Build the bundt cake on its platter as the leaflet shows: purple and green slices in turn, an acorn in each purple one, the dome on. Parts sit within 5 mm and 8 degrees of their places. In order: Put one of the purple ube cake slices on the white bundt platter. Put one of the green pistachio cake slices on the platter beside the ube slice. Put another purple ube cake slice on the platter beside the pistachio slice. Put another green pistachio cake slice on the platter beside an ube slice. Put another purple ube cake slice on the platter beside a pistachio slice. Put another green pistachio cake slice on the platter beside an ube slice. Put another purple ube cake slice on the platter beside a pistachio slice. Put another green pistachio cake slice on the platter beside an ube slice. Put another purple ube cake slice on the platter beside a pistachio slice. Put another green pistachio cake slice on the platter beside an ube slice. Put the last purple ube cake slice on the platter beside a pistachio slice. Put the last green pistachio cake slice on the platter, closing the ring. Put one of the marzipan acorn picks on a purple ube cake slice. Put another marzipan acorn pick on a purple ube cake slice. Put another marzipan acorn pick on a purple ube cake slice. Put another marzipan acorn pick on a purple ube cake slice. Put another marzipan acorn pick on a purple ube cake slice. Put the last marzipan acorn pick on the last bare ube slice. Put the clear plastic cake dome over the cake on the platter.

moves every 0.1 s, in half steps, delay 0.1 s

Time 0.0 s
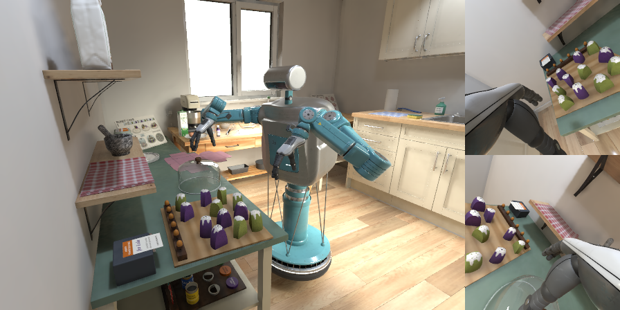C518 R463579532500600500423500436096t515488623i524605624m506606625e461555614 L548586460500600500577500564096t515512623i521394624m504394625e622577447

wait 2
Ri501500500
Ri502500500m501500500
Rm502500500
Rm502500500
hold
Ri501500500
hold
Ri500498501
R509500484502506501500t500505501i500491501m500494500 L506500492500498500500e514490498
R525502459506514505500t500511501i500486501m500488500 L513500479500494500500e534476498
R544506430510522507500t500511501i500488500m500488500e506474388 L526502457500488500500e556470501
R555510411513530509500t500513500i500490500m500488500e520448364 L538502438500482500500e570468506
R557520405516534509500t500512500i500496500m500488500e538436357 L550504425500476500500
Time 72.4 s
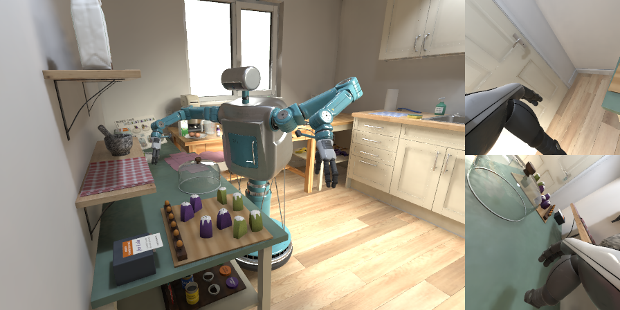C518 R380613585475596490526497404061t515509624i524584626m507584626e420554672 L581589448500600500496500600096t515512623i521394624m504394625e630516521

hold
hold
hold
R502498497
R512494477501504498500
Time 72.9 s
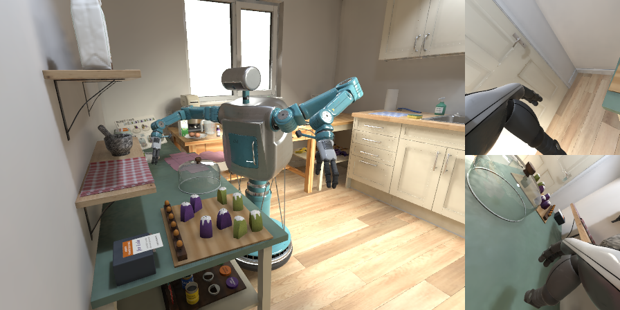C518 R381613585475596490526497404061t515509624i524584626m507584626e420554672 L582589448500600500496500600096t515512623i521394624m504394625e630516521

R525490452502508494500
R542490422503512490500
R555494401504516488500
R560496391502518487500
R563498387502518487500
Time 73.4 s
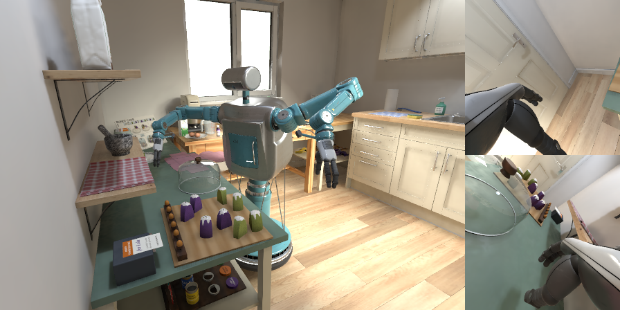C518 R392611564482598495515498401061t515509624i524584626m507584626e410552658 L582589448500600500496500600096t515512623i521394624m504394625e630516521

R563500387501520486500e451490397
R563500387501520486500e458486392
R562498389501520486500e466490384
R562500389501520486500e476496381
R563500387498518486500e487500379
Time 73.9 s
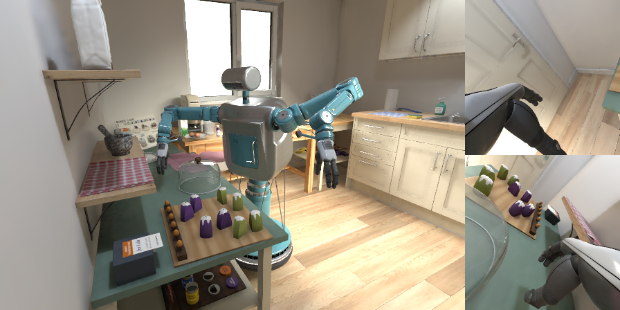C518 R408611537493600499498499400061t515509624i524584626m507584626e401550635 L582589448500600500496500600096t515512623i521394624m504394625e630516521

R562500389498518486500e497504382
R562500389498520486500e507506382
R560500388498520486500e517510386
R560500388496518485500e528512384
R562500389495518486500e537512388
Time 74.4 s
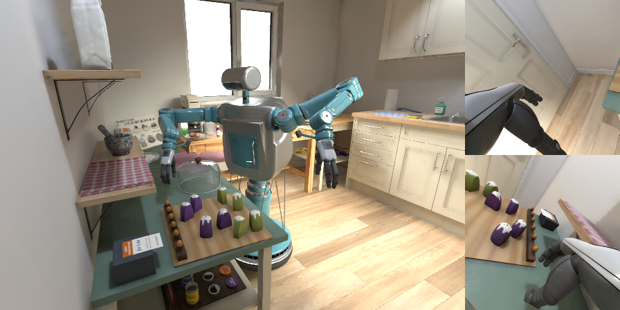C518 R425611506507600499481500402061t515509624i524585626m507585626e401550602 L582589448500600500496500600096t515512623i521394624m504394625e630516521

R560500391495520486500e545514394
R560500391495520486500e554516399
R559502392495520486500e564518403
R556502397494518488500e569518409
R544508420496514492500
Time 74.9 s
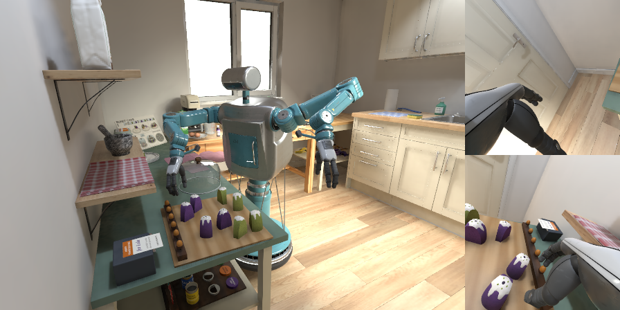C518 R443611477519598494464501407061t515509624i524585626m507585626e415554574 L582589448500600500496500600096t515512623i521394624m504394625e630516521

R527512446496510495500
R511510471
R504504488497502498500
R501500496498502499500
hold
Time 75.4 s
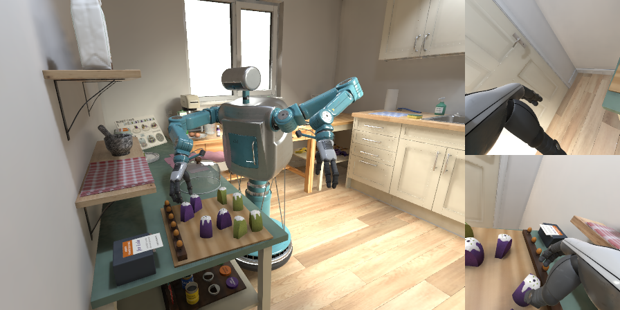C518 R449613466522597490459500409061t515509624i524585626m507585626e425558563 L582589448500600500496500600096t515512623i521394624m504394625e630516521

hold
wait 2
R497518500
R497538500
R497554500
R500560500t500503500i500498500m500497500
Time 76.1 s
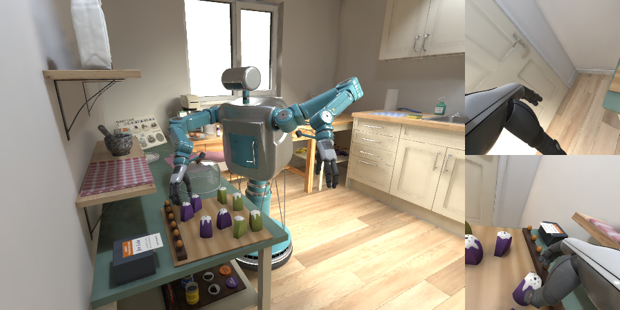C518 R448617466522597490458500409061t515509624i524585626m507585626e426560563 L582589448500600500496500600096t515512623i521394624m504394625e630516521

R500552500t500505500i500496500m500494500
R500534500t500505500
R500516500t500505500i500496500m500494500
R500506500t500504500i500495500m500494500e500496500
Rt500499500i500495500m500499500
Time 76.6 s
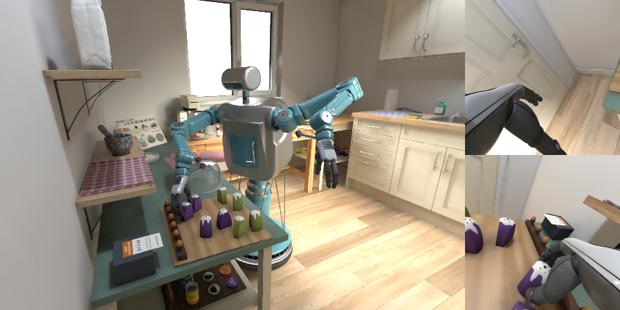C518 R448628466522597490458500409051t515514624i524580626m507579626e428566562 L582589448500600500496500600096t515512623i521394624m504394625e630516521

Ri500495500
Ri500494500
Rt500503500i500498499m499497499
Rt500508499i500498499m499495499
Rt501513499i499497499m500494499
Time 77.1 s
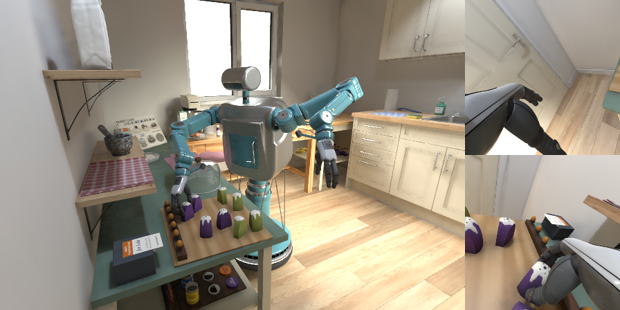C518 R448628466522597490458500409049t515512624i524575626m506577625e428566562 L582589448500600500496500600096t515512623i521394624m504394625e630516521

Ri499496500m500495499
Rt501512499i499494500m500494499
R500498500i500494499
R499478502t500510499
R498452506
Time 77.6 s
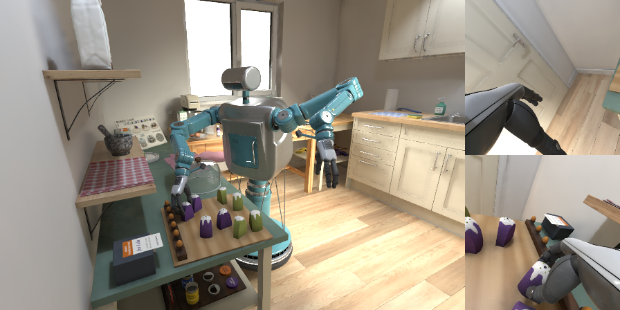C518 R448628466522597490458500409044t516515624i524574626m506575625e428565562 L582589448500600500496500600096t515512623i521394624m504394625e630516521

R489426522499506502500
R478414543500512500500
R462424572500518500500e439448559
R451444593501522498500e433456578
R446468607501526498500t500511498i499494499m500493498e437474590
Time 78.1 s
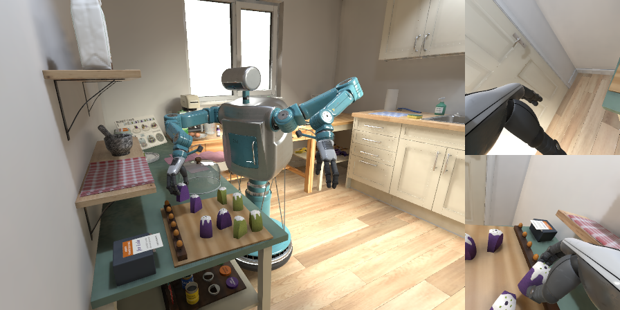C518 R442609478520597487449499414043t515516624i524573625m506575625e417555570 L582589448500600500496500600096t515512623i521394624m504394625e630516521

R443484612501528498500e445486596
R442494613500528500500e452492599
R442500613501528498500e461496598
R442504613503530500500e468498601
R440502615503530500500e476498607
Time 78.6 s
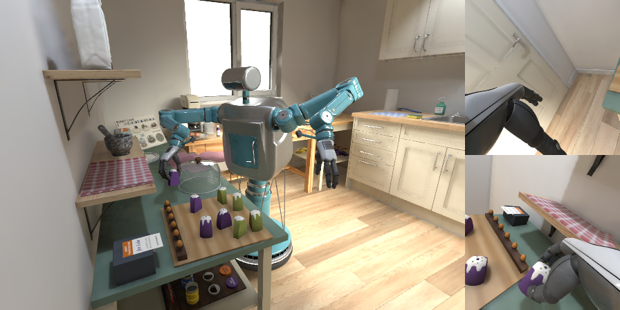C518 R426606507517597481429499430041t515517624i523572625m506574625e403551596 L582589448500600500496500600096t515512623i521394624m504394625e630516521

R442502613503528500500e484500610
R440504612503528500500e492500608
R438502611501530498500e500500614
R440500612501530498500e510500614
R442500613502528501500e520502614
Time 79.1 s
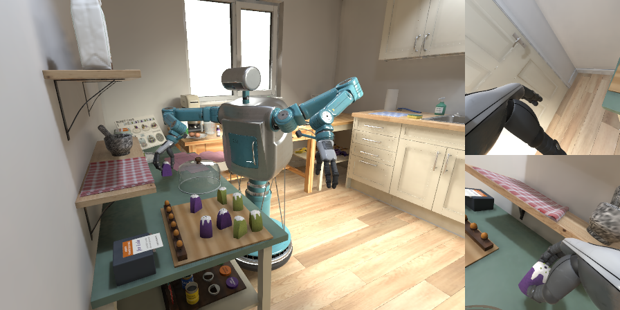C518 R410606537512597478413500451040t515517624i523572625m506573625e400551625 L581589448500600500496500600096t515512623i521394624m504394625e630516521

R443502612502528501500e530502608
R443502612501530498500
R443502612501530498500
R444500613502528501500
R444500613502528501500
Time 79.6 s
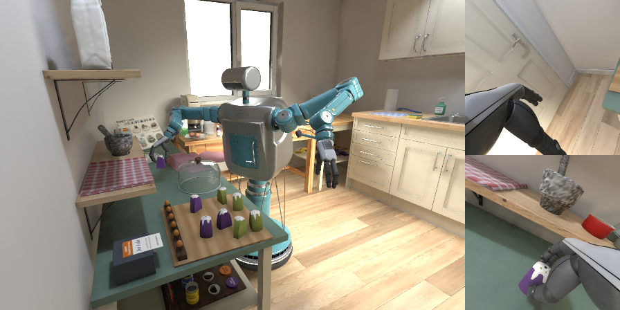C518 R394606567506597476403500476040t515517624i523572625m506573625e408552655 L582589448500600500496500600096t515512623i521394624m504394625e630516521

R446500611501528498500
R446500611501530498500
R444500613500530500500e567504564
R444500613500528500500e567510557
R446502611500528500500
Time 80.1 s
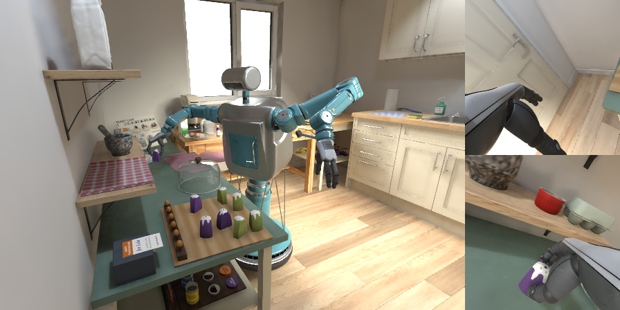C518 R379606598500597475400500503040t515518624i523572625m506573625e426552677 L582589448500600500496500600096t515512623i521394624m504394625e630516521

R444502610502528501500
R443500612502528501500
R441498611500530500500
R440500609500530500500e522506511
R438500608502528501500
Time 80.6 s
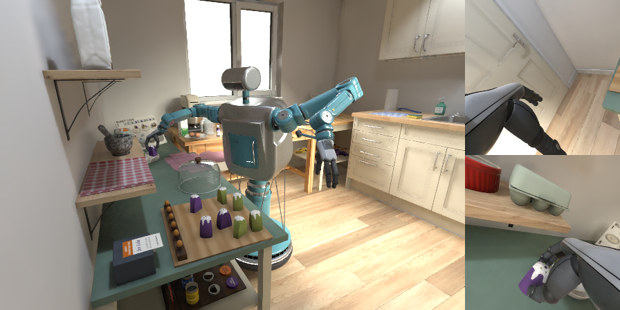C518 R363606628493597476404501529040t515518624i523572625m506573625e439552686 L582589448500600500496500600096t515512623i521394624m504394625e630516521

R438500605502528501500
R436500604502528501500
R437500600502528501500e488502493
R438500591500524500500e477506488
R450498568500518500500
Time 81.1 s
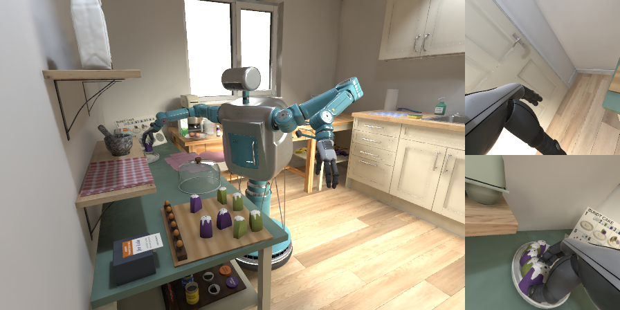C518 R344606658487597479416501554040t515518624i523572625m506573625e438553685 L582589448500600500496500600096t515512623i521394624m504394625e630516521

R468498544502512501500
R483500520502508501500
R492500507
hold
R500500500502500501500
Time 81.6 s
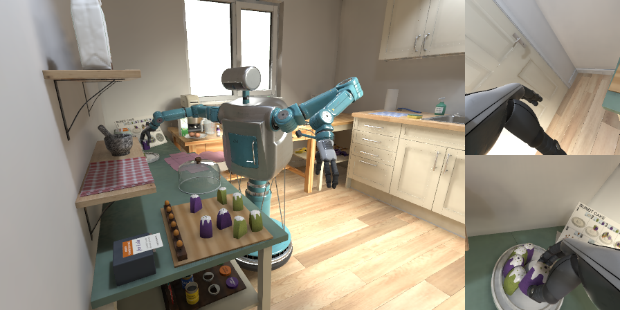C518 R340606665486597480420501559040t515518624i523572625m506573625e435552684 L582589448500600500496500600096t515512623i521394624m504394625e630515521

R500500500
hold
hold
R500504503
R499510504
R499520504500500497500
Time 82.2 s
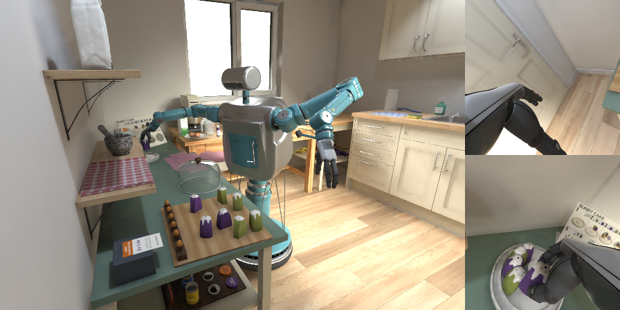C518 R340607665486597480420500559040t515518624i523572625m506573625e436552684 L582589448500600500496500600096t515512623i521394624m504394625e630515521

R499532502
R499546502500500500500
R499556502
R497558500
R496554499
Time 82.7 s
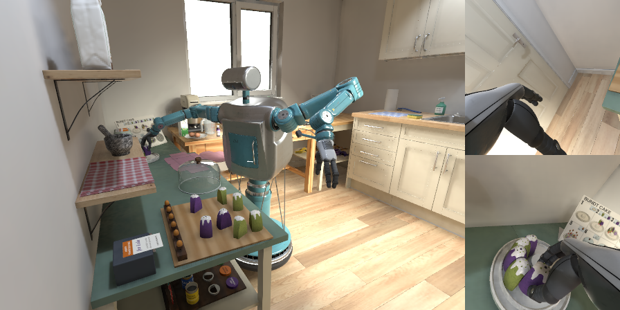C518 R339618666486597480420501559040t515518624i523572625m506573625e434553683 L582589448500600500496500600096t515512623i521394624m504394625e630515521

R497540500e490512493
R497524500t500507499i500497500m500496499e492508494
R498512499t500502500i500499500m500499500e495502496
R500506500t500499500i500501500m500501500
Rt500499500i500501500m500501500
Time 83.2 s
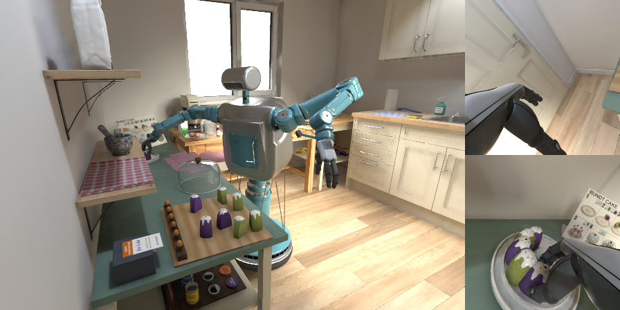C518 R338626665486597480420501559041t515517624i524572625m506574625e431554681 L582589448500600500496500600096t515512623i521394624m504394625e630515521

Rt500498500i500502500m500502500
Rt500498500i500503500m500502500
Rt500495500i500507500m500506500
Ri500507500
Rt500498500
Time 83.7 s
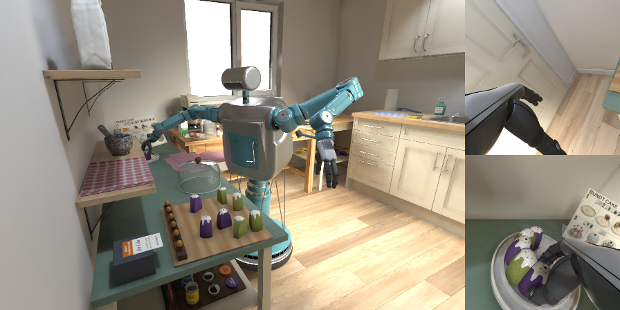C518 R338627665486597480420501559053t515511624i524579625m507580625e431554681 L582589448500600500496500600096t515512623i521394624m504394625e630515521

R500496500m500502500
R500478500t500498500i500503500m500503500
R502456497500498500500i500503500m500503500
R519438481501492498500
R534432460501482498500
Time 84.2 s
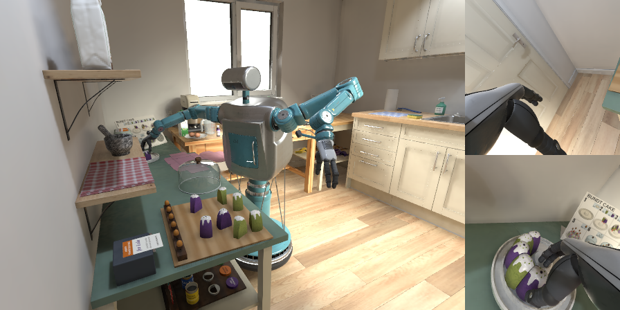C518 R339620665487597480419501558059t515510624i524583625m507584625e432554682 L582589448500600500496500600096t515512623i521394624m504394625e630515521

R550454435503472500500
R560482415504466498500e530500517
R561498403502462497500e522506511
R561502401502462497500
R561502401502462497500
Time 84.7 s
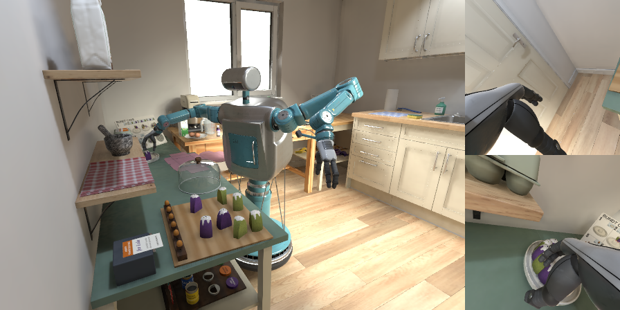C518 R354612645493598480406500534060t515509624i524584625m507584625e440553686 L582589448500600500496500600096t515512623i521394624m504394625e630516521

R562500402501462498500
R561500403503460500500
R560502405503460500500e484502491
R560502405501462498500e482502491
R559500407501462498500e473500485
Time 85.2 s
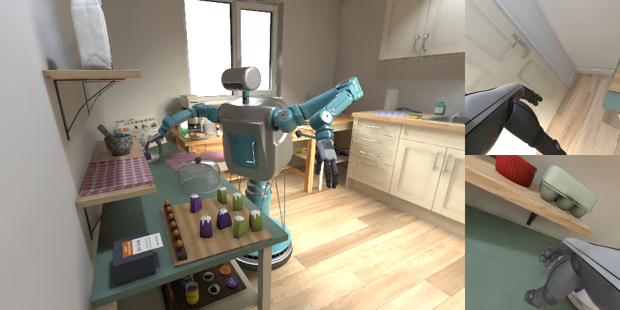C518 R370612619500598482400500498060t515509624i524584625m507584625e439552686 L582589448500600500496500600096t515512623i521394624m504394625e630516521

R556500407503462500500e463502476
R553500405503462500500e457502471
R551500403503462500500e448500462
R549500402503462500500e445502457
R546500400502462501500e441504449
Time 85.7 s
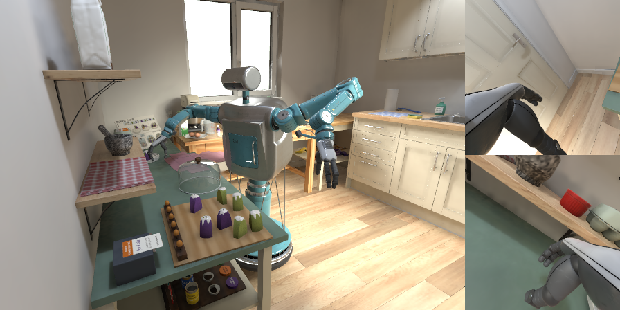C518 R385612593506599487407500464060t515509624i524584625m507584625e429552679 L582589448500600500496500600096t515512623i521394624m504394625e630516521

R544502399502462501500
R541500396502462501500
R540500395502464501500
R538498391503464502500
R538500391503462502500
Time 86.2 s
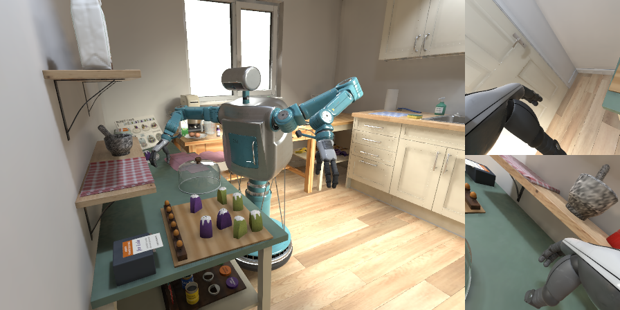C518 R398612563508599493427501432060t515509624i524584625m507584625e409553656 L582589448500600500496500600096t515512623i521394624m504394625e630516521

R539500390500462503500e456498401
R540500391500462503500e464494397
R545498391500462503500e472496395
R552500395500462503500e480498399
R559498399500462503500
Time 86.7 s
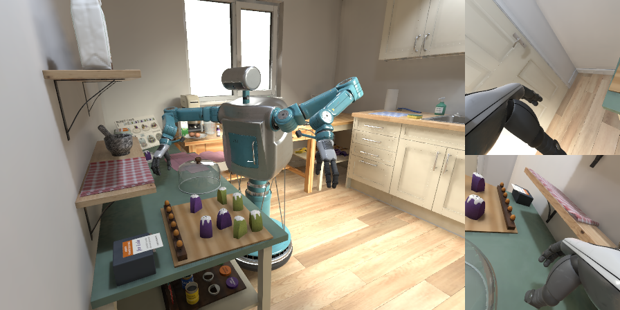C518 R408612536508600497453501412060t515509624i524584625m507584625e401552633 L582589448500600500496500600096t515512623i521394624m504394625e630515521

R567498405499464504500
R580500415499464504500
R591500423500462503500e511498407
R603500434499464502500e516496410
R610500444498466503500e522498412
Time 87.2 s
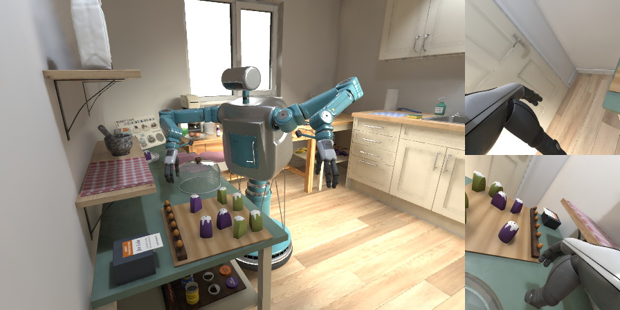C518 R429612513505600500486501401060t515509624i524584625m507584625e401553606 L582589448500600500496500600096t515512623i521394624m504394625e630515521

R615500458499468504500
R619498466499470504500
R624500477499472502500
R623500481499472502500e540502428
R619500486499474502500e545498429
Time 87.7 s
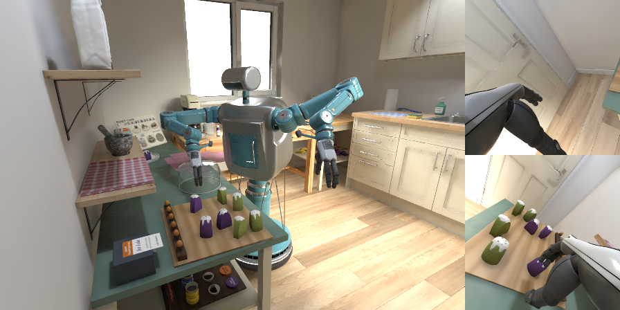C518 R461612503502600501514500401060t515509624i524584625m507584625e408553584 L582589448500600500496500600096t515512623i521394624m504394625e630516521

R613502488499476502500e547502433
R588508492499482502500e539508450
R559510494499488502500e529508467
R532508496
R516506499
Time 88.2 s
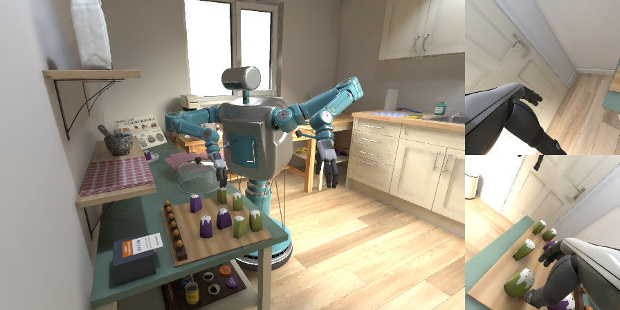C518 R485614501499600500531500405060t515509624i524584625m507584625e419554568 L582589448500600500496500600096t515512623i521394624m504394625e630515521

R503502500501498498500
hold
R500500500498500499500
R500500500
R499500502500500500500
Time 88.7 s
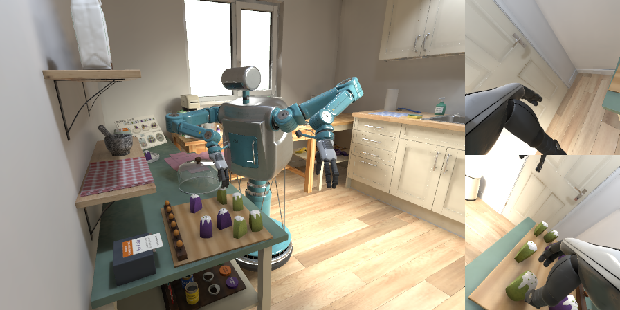C518 R486614501500600500532500405060t515509624i524584625m507584625e420554568 L582589448500600500496500600096t515512623i521394624m504394625e630515521

hold
R500500500
hold
R500502500
R498516499
R498534499
R500552497
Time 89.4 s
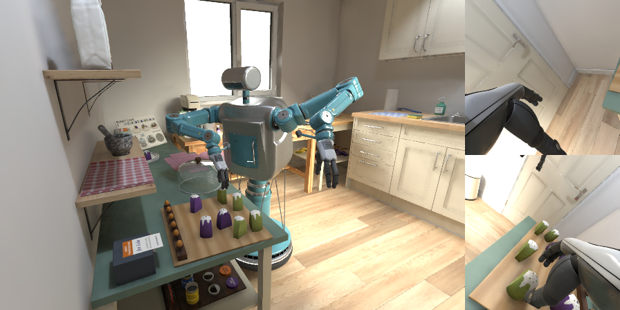C518 R485616501500600500532500405060t515509624i524584625m507584625e420555568 L582589448500600500496500600096t515512623i521394624m504394625e630515521

R500560500t500504500i500497500m500497500
R500550500t500506500i500495500m500495500
R500532500t500506500i500495500m500495500
R500516500t500505500i500495500m500495500e502504497
Rt500499500i500495500m500495500
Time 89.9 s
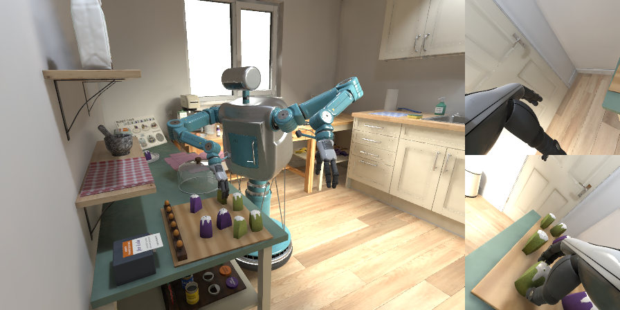C518 R485628501500600500532500405051t515514624i524580625m507580625e421564568 L582589448500600500496500600096t515512623i521394624m504394625e630515521

Rt500502500i500499500m500499500
Rt501507500i500498500m500498500
Rt501512499i500498500m500498499
Ri500497500m500496499
Rt501511499i500494500m500494499
Ri499493499
R500498500t500511499
R500478500
